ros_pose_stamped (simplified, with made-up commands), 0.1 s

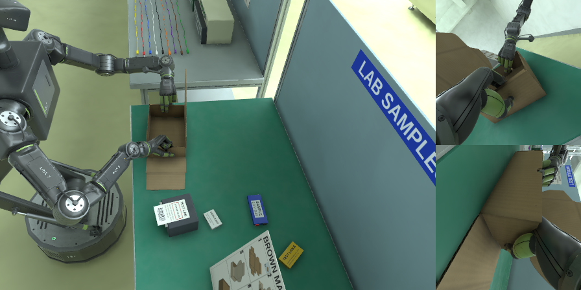R 540 -99 27, 77 -10 -63, 16 99 5, 0, tips 9 40 123, 24 49 125, 7 51 124, -10 43 56, -22 42 51. L 516 147 49, 0 -48 -87, 4 87 -48, 2, tips 16 -41 119, 22 -58 125, 5 -57 125, -11 -43 56, -22 -42 51. Base. Camera 531 -946 1117, 15 62 -77, 99 -12 10
right_pose: {position: {x: 0.5402, y: -0.0992, z: 0.0268}, orientation: {x: 0.084, y: 0.900, z: -0.014, w: 0.428}}
right_gripper: {position: 0.0000}
right_thumb: {thumb_x: 0.0089, thumb_y: 0.0395, thumb_z: 0.1233}
right_index: {index_x: 0.0237, index_y: 0.0494, index_z: 0.1254}
right_middle: {middle_x: 0.0066, middle_y: 0.0514, middle_z: 0.1240}
right_ring: {ring_x: -0.0098, ring_y: 0.0431, ring_z: 0.0561}
right_little: {little_x: -0.0216, little_y: 0.0418, little_z: 0.0506}
left_pose: {position: {x: 0.5158, y: 0.1469, z: 0.0491}, orientation: {x: 0.020, y: 0.968, z: -0.250, w: 0.007}}
left_gripper: {position: 0.0020}
left_thumb: {thumb_x: 0.0158, thumb_y: -0.0408, thumb_z: 0.1188}
left_index: {index_x: 0.0223, index_y: -0.0583, index_z: 0.1249}
left_middle: {middle_x: 0.0050, middle_y: -0.0573, middle_z: 0.1252}
left_ring: {ring_x: -0.0106, ring_y: -0.0428, ring_z: 0.0560}
left_little: {little_x: -0.0223, little_y: -0.0419, little_z: 0.0513}
base: {forward: 0.0000, left: 0.0000, turn_left: 0.000}

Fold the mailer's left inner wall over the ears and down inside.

right_pose: {position: {x: 0.5387, y: -0.1006, z: 0.0148}, orientation: {x: 0.080, y: 0.900, z: -0.019, w: 0.429}}
right_thumb: {thumb_x: 0.0211, thumb_y: 0.0817, thumb_z: 0.0976}
right_index: {index_x: 0.0167, index_y: 0.0275, index_z: 0.1137}
right_middle: {middle_x: 0.0044, middle_y: 0.0344, middle_z: 0.1130}
right_ring: {ring_x: -0.0100, ring_y: 0.0427, ring_z: 0.0560}
right_little: {little_x: -0.0212, little_y: 0.0418, little_z: 0.0505}
left_pose: {position: {x: 0.5146, y: 0.1448, z: 0.0311}, orientation: {x: 0.017, y: 0.982, z: -0.191, w: -0.005}}
left_gripper: {position: 0.0000}
left_thumb: {thumb_x: 0.0195, thumb_y: -0.0671, thumb_z: 0.1052}
left_index: {index_x: 0.0196, index_y: -0.0344, index_z: 0.1146}
left_middle: {middle_x: 0.0051, middle_y: -0.0371, middle_z: 0.1132}
left_ring: {ring_x: -0.0105, ring_y: -0.0428, ring_z: 0.0554}
left_little: {little_x: -0.0218, little_y: -0.0419, little_z: 0.0514}
